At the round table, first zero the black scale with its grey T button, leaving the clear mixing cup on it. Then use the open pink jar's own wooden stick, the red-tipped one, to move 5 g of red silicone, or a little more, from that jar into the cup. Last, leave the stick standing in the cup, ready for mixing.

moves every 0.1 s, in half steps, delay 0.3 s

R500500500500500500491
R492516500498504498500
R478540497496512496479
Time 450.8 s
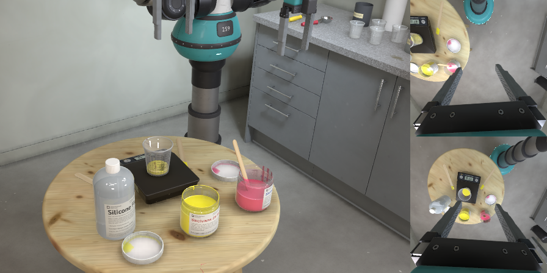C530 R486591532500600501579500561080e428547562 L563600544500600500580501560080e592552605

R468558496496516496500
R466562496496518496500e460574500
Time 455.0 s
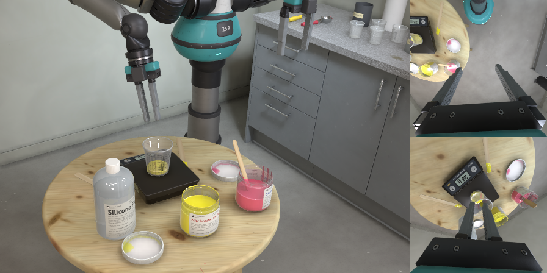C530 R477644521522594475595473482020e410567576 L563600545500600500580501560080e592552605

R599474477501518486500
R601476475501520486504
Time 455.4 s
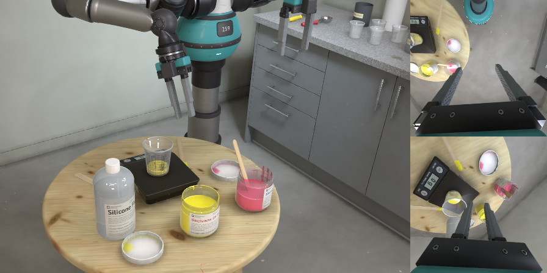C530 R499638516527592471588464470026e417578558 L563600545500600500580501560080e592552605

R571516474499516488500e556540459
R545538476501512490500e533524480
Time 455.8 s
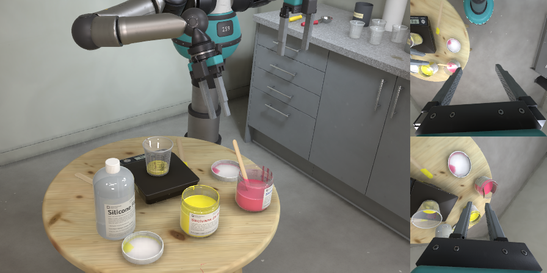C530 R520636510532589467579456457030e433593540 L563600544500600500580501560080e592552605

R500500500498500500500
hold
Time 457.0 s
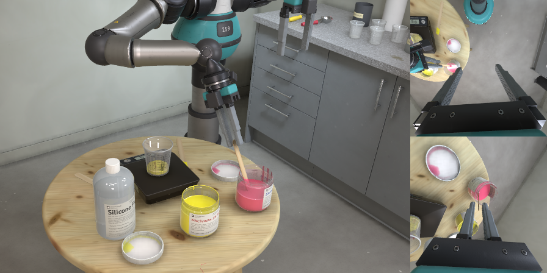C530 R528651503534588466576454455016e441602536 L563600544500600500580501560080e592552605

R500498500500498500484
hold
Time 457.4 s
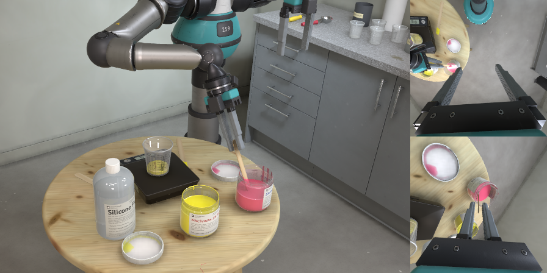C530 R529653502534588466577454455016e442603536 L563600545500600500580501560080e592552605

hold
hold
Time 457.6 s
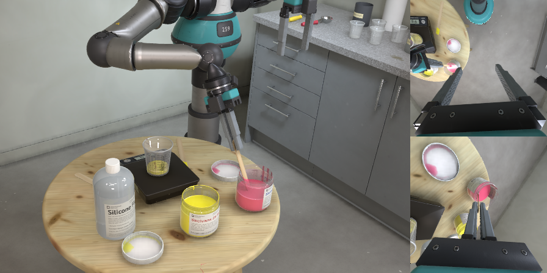C530 R529653502534588466577454456002e442603536 L563600544500600500580501560080e592552605

R498500496507494488500
R494500494511490479500
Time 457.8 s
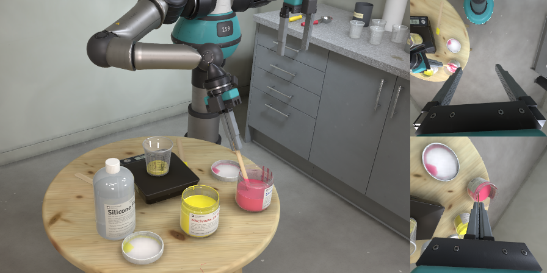C530 R529653502534588466577454456001e442603536 L563600544500600500580501560080e592552605

R486494495503492474500
R484492505491496476500
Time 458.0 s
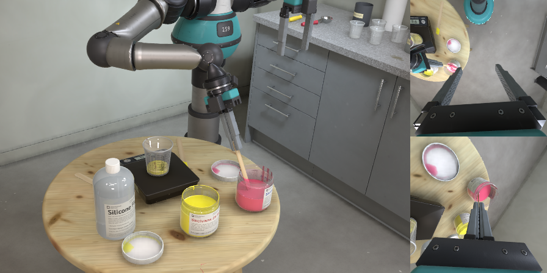C530 R529653502535588467577453456001e442603536 L563600544500600500580501560080e592552605

R483492511487498475500
R481492511485500475500
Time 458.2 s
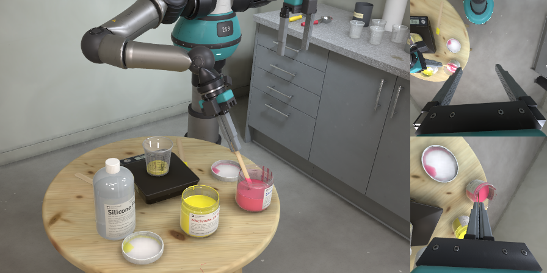C530 R528653501544585472574448457001e438601538 L563600544500600500580501560080e592552605

R480492509485500475500
R479490513487500477500
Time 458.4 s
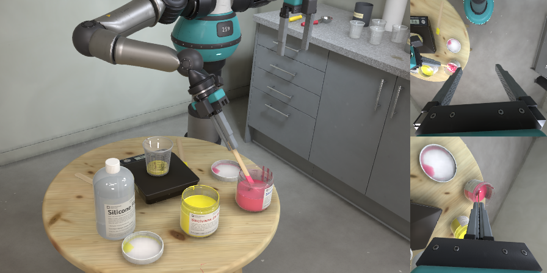C530 R526652502552580469569440460001e433598541 L563600544499600500580501560080e592552605

R483480513491500483500
R485468511
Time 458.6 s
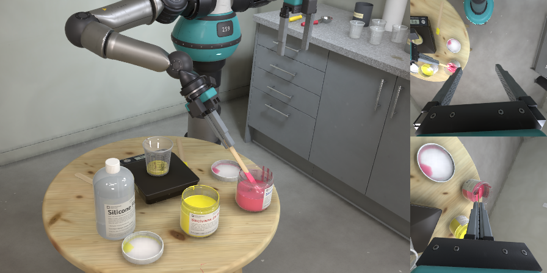C530 R524651503559573465563431463001e427594545 L563600544499600500580501560080e592552605

R487460509
R488456507
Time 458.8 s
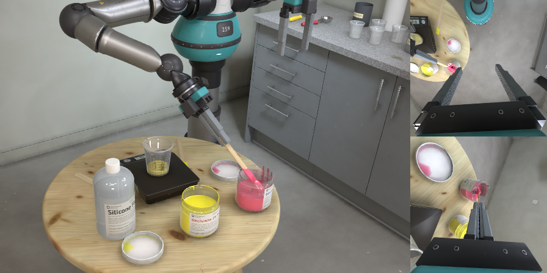C530 R522650505565566462557425467001e423589549 L563600544499600500580501560080e592552605

R488458507
R488462507
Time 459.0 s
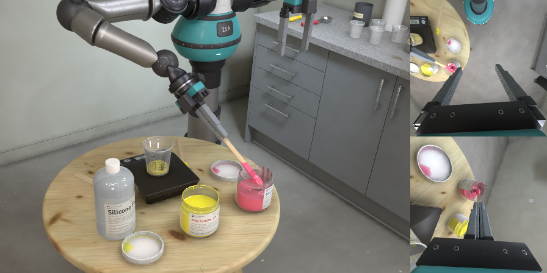C530 R520646506566565461556424467001e421585551 L563600544499600500580501560080e592552605

R492476506
hold
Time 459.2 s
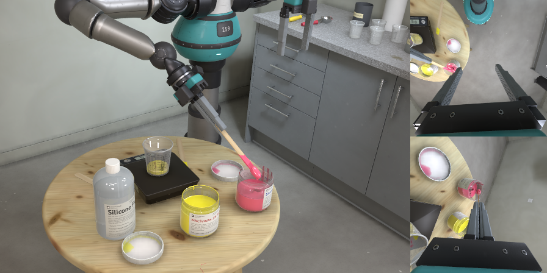C530 R519641507566565461556424467001e420582553 L563600544500600500580501560080e592552605

R500500500500498498500
hold
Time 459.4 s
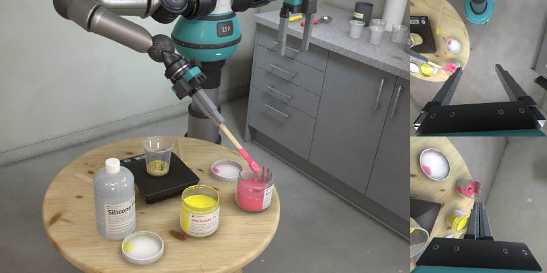C530 R518637507566565461556424467001e419579555 L563600545500600500580501560080e592552605

R500502500500500500500
hold
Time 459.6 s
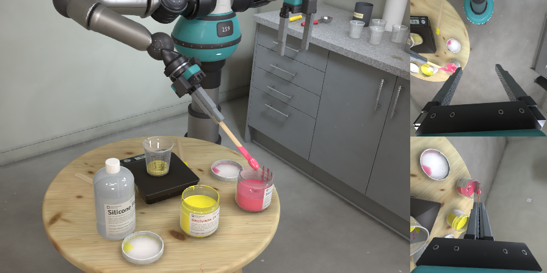C530 R518637508566565461556424467001e418578556 L563600544500600500580501560080e592552605

hold
hold
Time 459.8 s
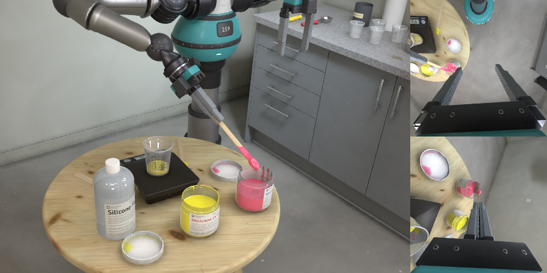C530 R517637508566564462555423468001e418578556 L563600544500600500580501560080e592552605

hold
hold
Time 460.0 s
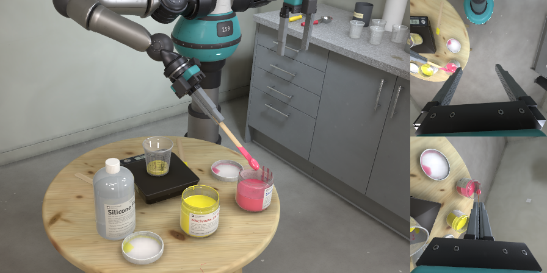C530 R517637508566564462556424468001e418578556 L563600544500600500580501560080e592552605

hold
hold
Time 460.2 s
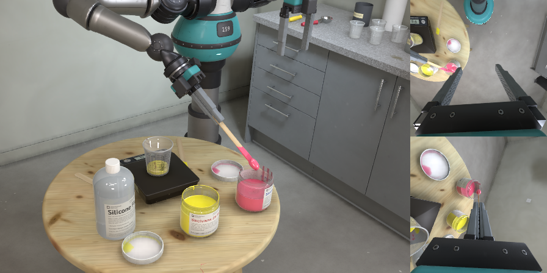C530 R518637508566564462556423468001e418578556 L563600544500600500580501560080e592552605

hold
R478482505
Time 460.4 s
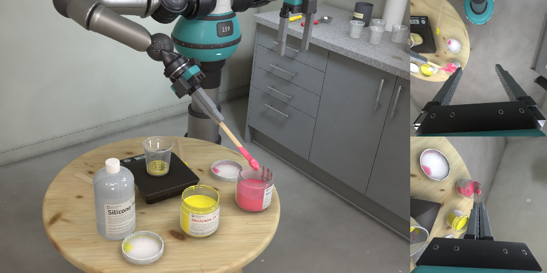C530 R518637508566564462556423468001e418578556 L563600544500600500580501560080e592552605

R453466512
R439462517
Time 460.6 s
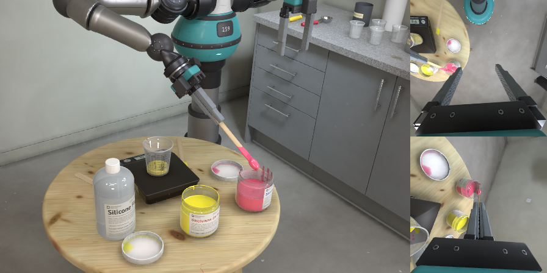C530 R518637508566564462556423468001e418578556 L563600544500600500580501560080e592552605

R437466517e486428567
R431470514500500502500e478464575
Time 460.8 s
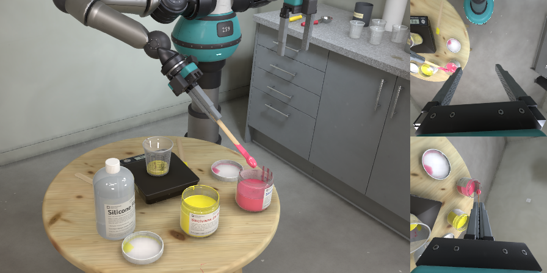C530 R514634508566564462556423467001e417575558 L563600544500600500580501560080e592552605

R423472514504500506500e470498581
R417478520507498510500
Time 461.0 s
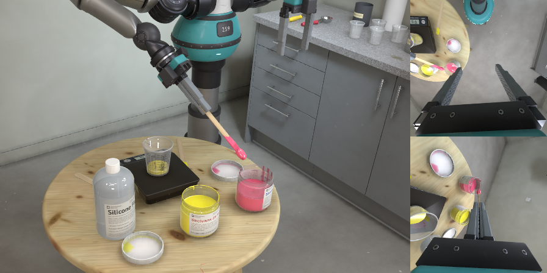C530 R507630510566564461556424467001e416566564 L563600545500600500580501560080e592552605

R415486522507498510500
R415492520505498510500
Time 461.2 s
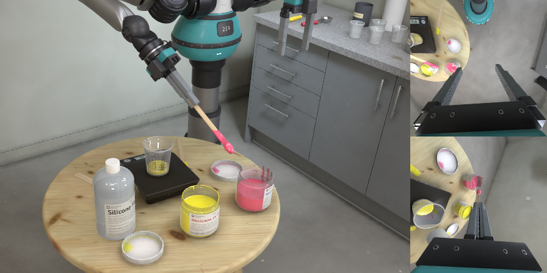C530 R499627511565565461556424467001e413561573 L563600544499600500580501560080e592552605

R415492518505500510500
R415492518507500510500
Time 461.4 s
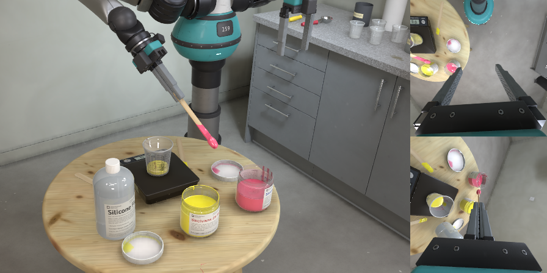C530 R490625514563569463559427465001e410563582 L563600545499600500580501560080e592552605

R415494518507500510500
R421494516505500510500
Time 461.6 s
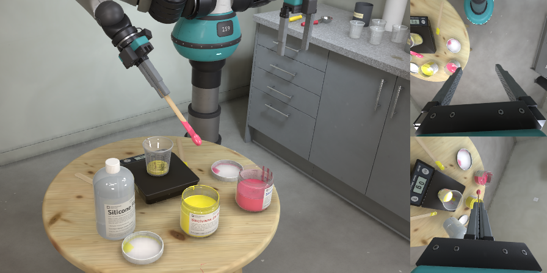C530 R481624515560572465562430464001e408565590 L563600544499600500580501560080e592552605

R435494513506500508500
R458496508504500506500
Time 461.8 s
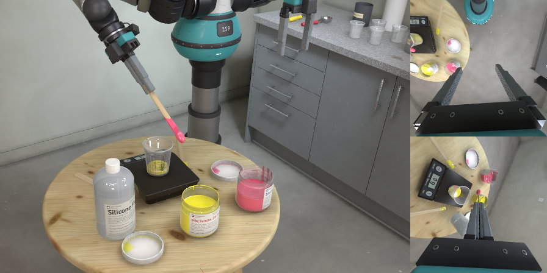C530 R471623517557575467565434462001e407566596 L563600545499600500580501560080e592552605

R482500503
hold
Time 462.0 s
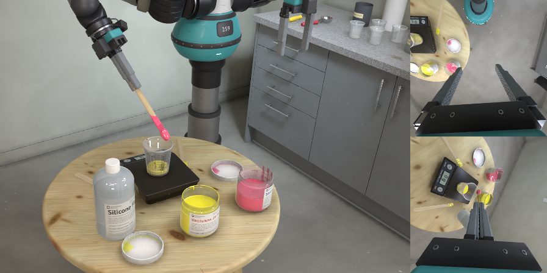C530 R463622519555577468567437461001e407566601 L563600544499600500580501560080e592552605

R500500500
hold
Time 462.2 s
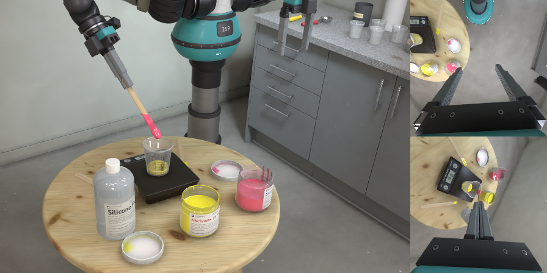C530 R459622520553579469568438460001e407566603 L563600544500600500580501560080e592552605

R504504496504500504500
R515514491509500515500
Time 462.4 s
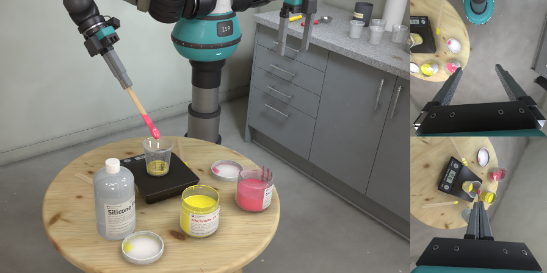C530 R459622520553579469568438460001e407566603 L563600544500600500580501560080e592552605

R523522485513500523500
R527526483515500525500
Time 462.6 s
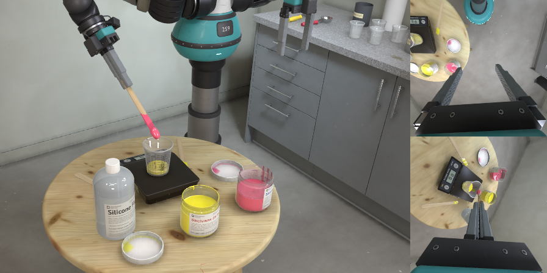C530 R459622520553579469568439460001e407566603 L563600545500600500580501560080e592552605

R527526485515500525500
R527528485513500523500
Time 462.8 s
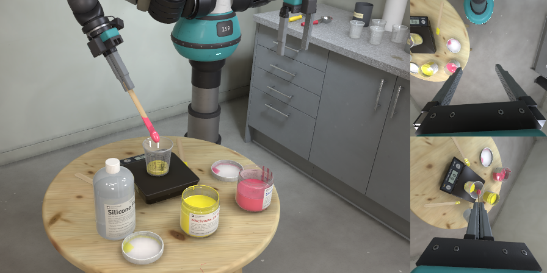C530 R461624519547584473572445458001e408564599 L563600545500600500580501560080e592552605

R521522487515518513500
R510510495524556497500
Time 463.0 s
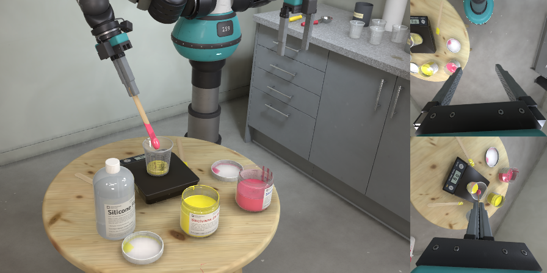C530 R464627517539589478577455455001e410559591 L563600544500600500580501560080e592552605

R502500500529586485500
R500498500529598481500
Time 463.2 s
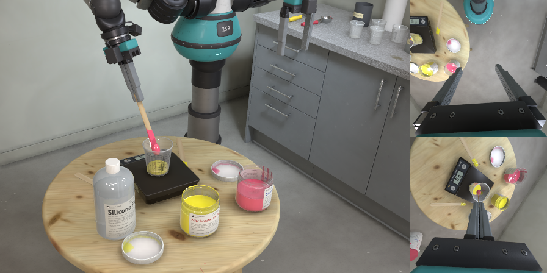C530 R467630515532593482580464452001e412557583 L563600544500600500580501560080e592552605

R500500500531598480500
R500500500531598480500
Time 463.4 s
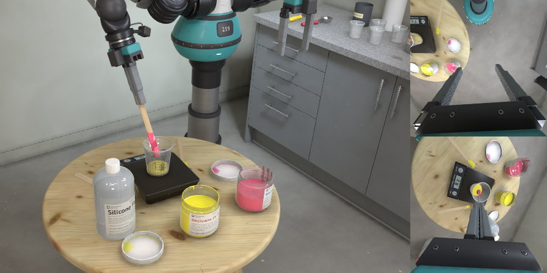C530 R468630515529594483563468430001e414555579 L563600544500600500580500560080e592552605

R500500500531598482500e530458496
R500500500531596482500
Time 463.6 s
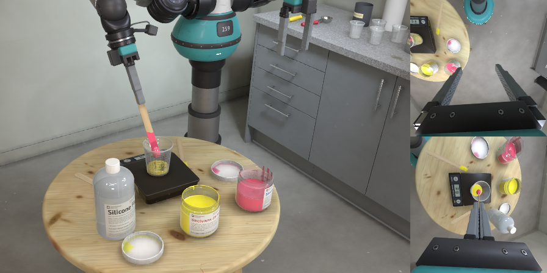C530 R468630515529594483531474409001e416551579 L563600545500600500580501560080e592552605

R500500500531596482500
R500500500531598482500
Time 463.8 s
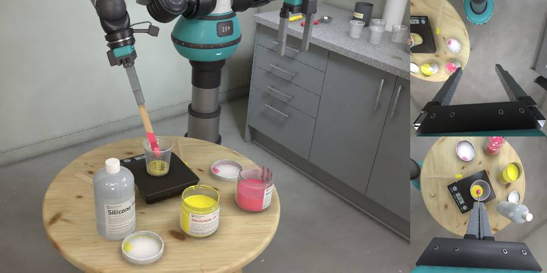C530 R467630515530594483493484402001e418547579 L563600544500600500580500560080e592552605

R500500500531598482500e520480497
R502498500531598480500e506496500
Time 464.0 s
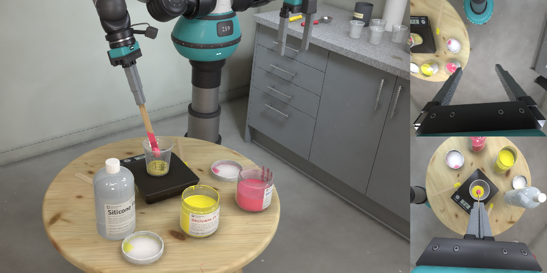C530 R467630515529594483458497409001e422543579 L563600545500600500580501560080e592552605

R500498500531598480500e500500500
R498500500531598482500e500498500
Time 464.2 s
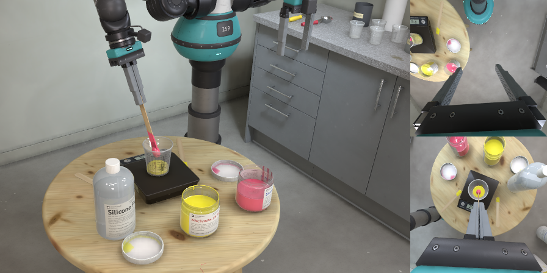C530 R467630515529594483428510431001e426539578 L563600544500600500580501560080e592552605

R500500500531596482500e500500498
R500502500531596482500e502500498
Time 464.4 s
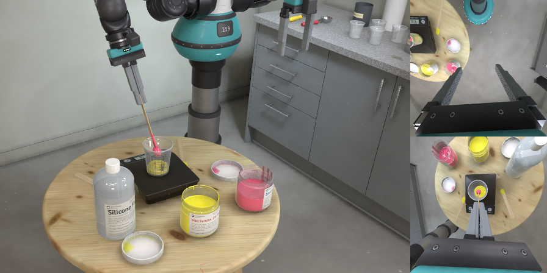C530 R468630515530594483410522464001e426538578 L563600544500600500580501560080e592552605

R500508498527578487500e502502494
R502524498516542497500e505504480
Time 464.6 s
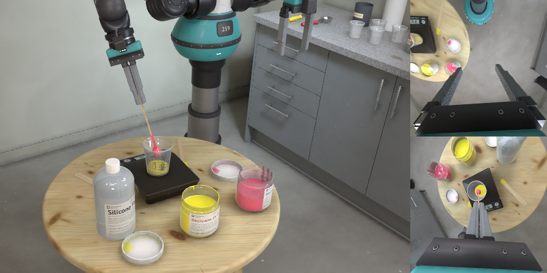C530 R467630515530594483405530501001e426538578 L563600544500600500580501560080e592552605

R504536498506512502500e512502471
R506538498504500506500e516500467
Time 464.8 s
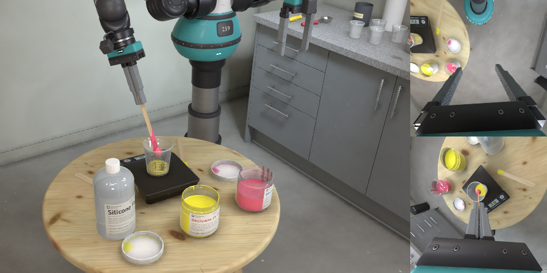C530 R467630515530594483413534537001e427538578 L563600544500600500580501560080e592552605

R504530498
R502516498
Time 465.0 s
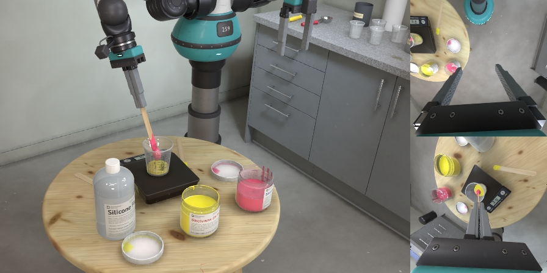C530 R468634515528595484418532548001e427538576 L563600545500600500580501560080e592552605

hold
hold
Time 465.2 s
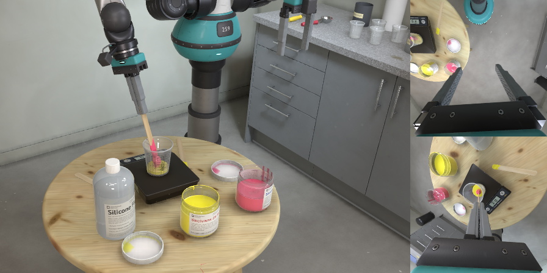C530 R468638515526595485417530548001e429538572 L563600544500600500580501560080e592552605

hold
hold
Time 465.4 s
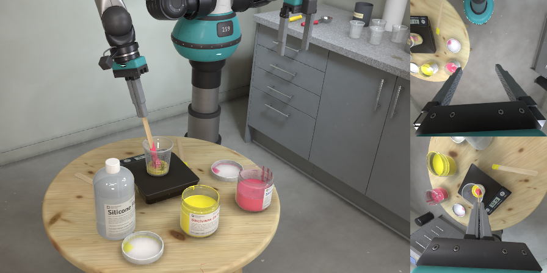C530 R468639514526595485417530548001e429539571 L563600544500600500580501560080e592552605

hold
hold
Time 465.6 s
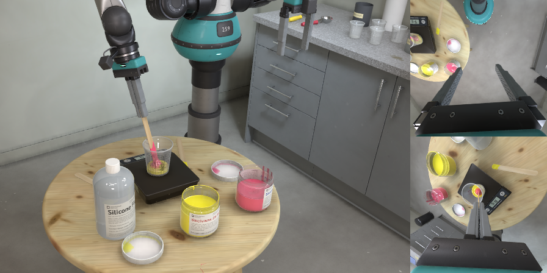C530 R468639515526595485417530548001e429539570 L563600545500600500580501560080e592552605

hold
hold
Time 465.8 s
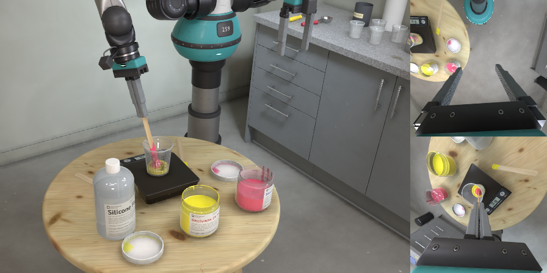C530 R468639514526595485417530548001e429539571 L563600544500600500580501560080e592552605

R498490500498502498500
R496480502496502494500
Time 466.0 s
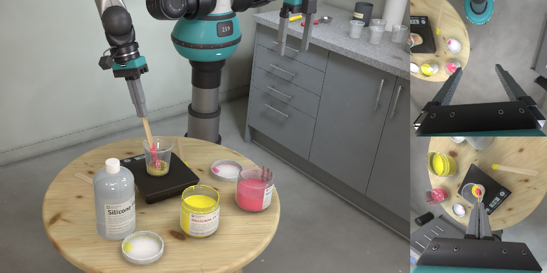C530 R468639514526595485417530547001e429539571 L563600544500600500580501560080e592552605

R494480504495500490500
R494490506493500486500
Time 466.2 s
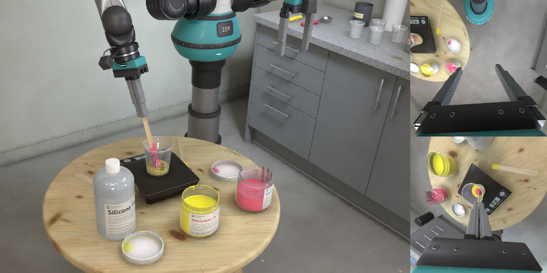C530 R468639514526595485417530548001e429539571 L563600544500600500580501560080e592552605

R492508506491500482500
R492526504489500481500
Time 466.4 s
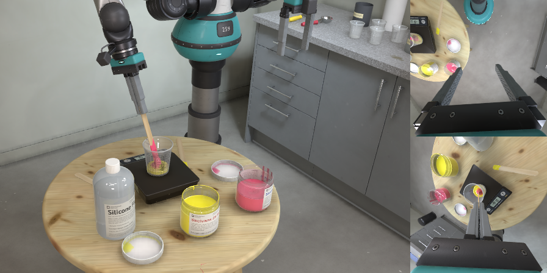C530 R468636515529594483419533548001e428539573 L563600544500600500580501560080e592552605

R496534502491500483500
R498532502493500490500
